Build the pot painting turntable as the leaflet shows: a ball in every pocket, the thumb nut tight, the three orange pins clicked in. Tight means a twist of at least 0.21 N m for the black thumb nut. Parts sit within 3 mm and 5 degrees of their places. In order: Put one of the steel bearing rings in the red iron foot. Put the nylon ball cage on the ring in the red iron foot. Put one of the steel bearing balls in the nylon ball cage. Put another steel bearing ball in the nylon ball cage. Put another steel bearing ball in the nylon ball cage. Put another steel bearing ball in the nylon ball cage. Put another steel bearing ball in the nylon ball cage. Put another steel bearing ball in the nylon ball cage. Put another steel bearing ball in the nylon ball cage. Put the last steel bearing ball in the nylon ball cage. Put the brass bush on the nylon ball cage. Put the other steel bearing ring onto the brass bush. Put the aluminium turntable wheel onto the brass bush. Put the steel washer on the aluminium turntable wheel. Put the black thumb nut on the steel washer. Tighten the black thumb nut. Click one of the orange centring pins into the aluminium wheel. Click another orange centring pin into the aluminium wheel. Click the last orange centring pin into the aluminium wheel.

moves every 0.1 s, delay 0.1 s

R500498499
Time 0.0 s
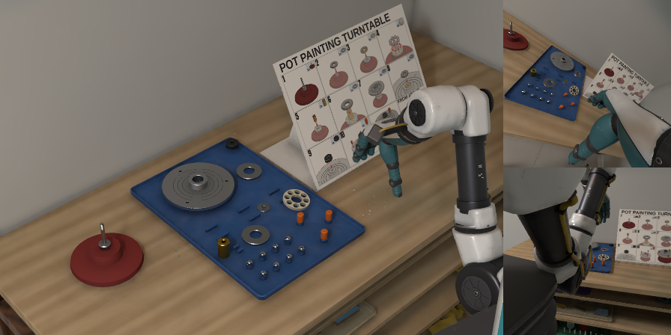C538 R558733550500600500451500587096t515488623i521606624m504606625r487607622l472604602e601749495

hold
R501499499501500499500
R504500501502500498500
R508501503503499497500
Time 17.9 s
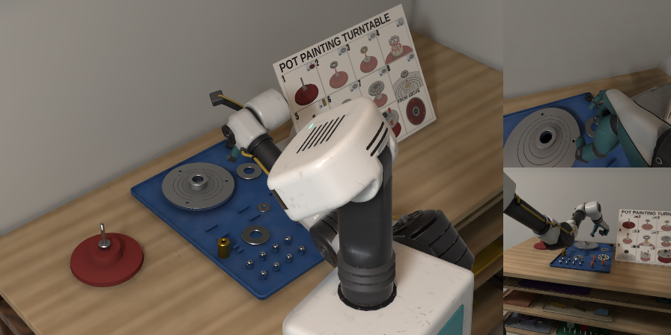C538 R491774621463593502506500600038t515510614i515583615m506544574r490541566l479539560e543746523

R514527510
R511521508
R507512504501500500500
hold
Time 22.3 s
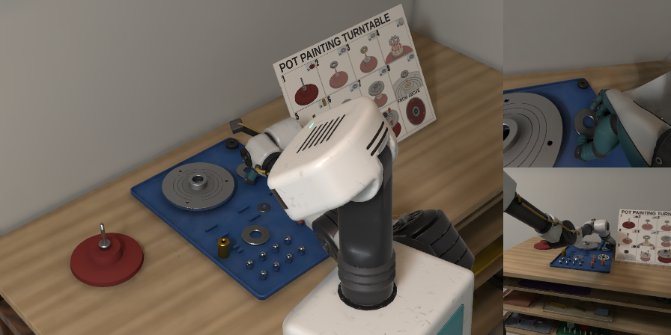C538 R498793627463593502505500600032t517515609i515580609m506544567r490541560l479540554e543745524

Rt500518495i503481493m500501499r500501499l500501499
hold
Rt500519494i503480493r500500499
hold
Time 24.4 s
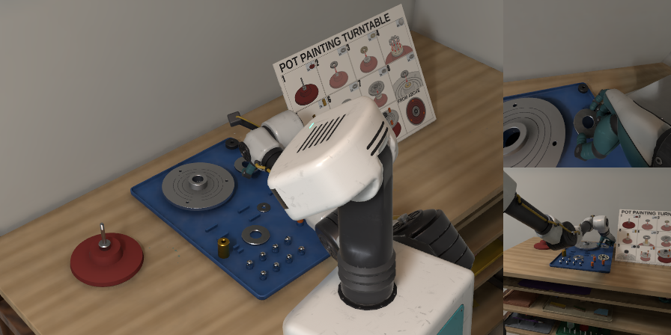C538 R495784624463593502505500600032t517515610i515580609m506545563r490543557l478542551e544747523

R472457473500494500500
R467461469500493500500
R463467466500492500500
R460476462499492500500
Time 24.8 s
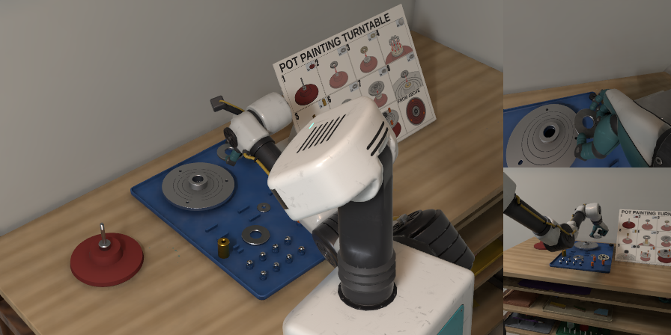C538 R482768612463593499496500600032t517515610i515580609m506545563r490543557l478542551e540748521

R460486459499493500500
R459493457500493500500
R459497456500493500500
R459497457500493500500
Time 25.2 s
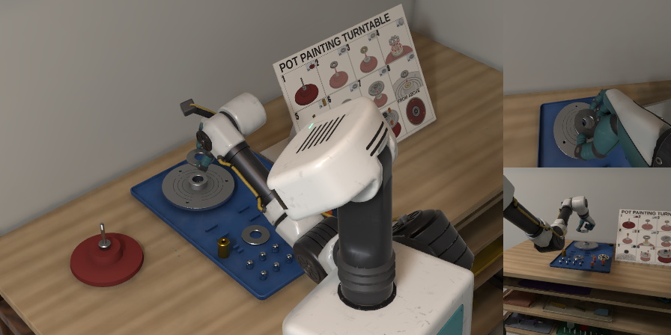C538 R466765596463593495486500599032t517515610i515580609m506545563r490543557l478542551e531752513

R459498457500493500500
R459498457500493500500
R459498457500493500500
R460497457500493500500
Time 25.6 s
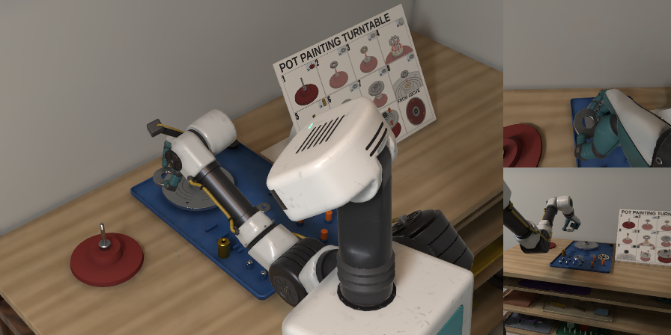C538 R452765581464593492478500598032t517515610i515580609m506545563r490543557l478542551e519754502

R460497457500493500500
R460498457500493500500
R460498458500493500500
R465498463500494499500
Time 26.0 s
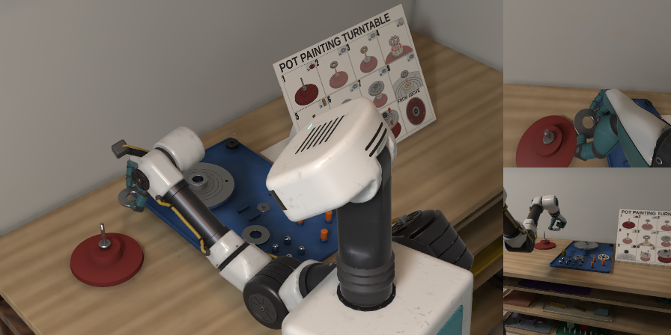C538 R435765563465593488468500595032t517515610i515580609m506545563r490543557l478542551e509753491

R473498471500495500500
R483498481500497500500
R493498491t499526489m500500499r500500499
hold
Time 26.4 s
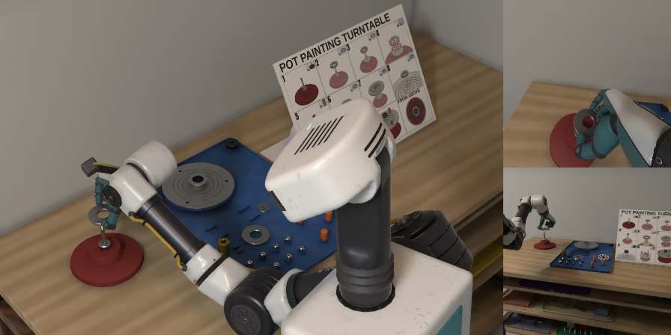C538 R427765555466593487464500593032t517515610i515580609m506545563r490543557l478542551e504751486

hold
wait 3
R500499499
hold
hold
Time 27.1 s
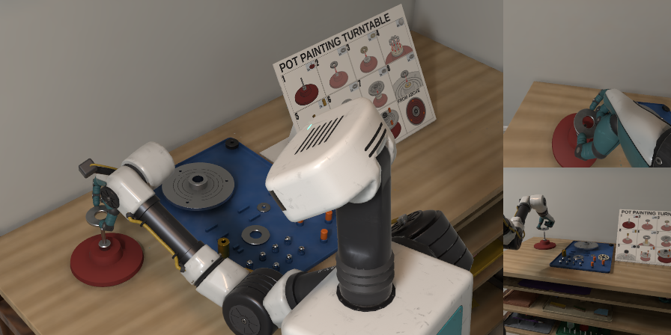C538 R427765555466593487464500593032t517515610i515581609m506545563r490543556l478542551e504751486

hold
R501498499
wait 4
R499508498500500499500
R499518497500500498500
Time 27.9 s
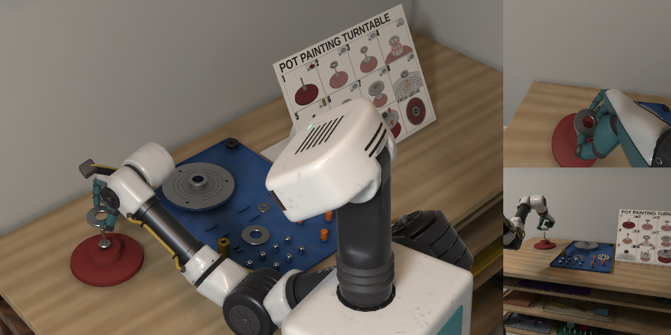C538 R427766555466593487464500593032t517515610i515581609m506545563r490543556l478542551e505751486

R499527496500500498500
R500527498
R500527498
R501524499
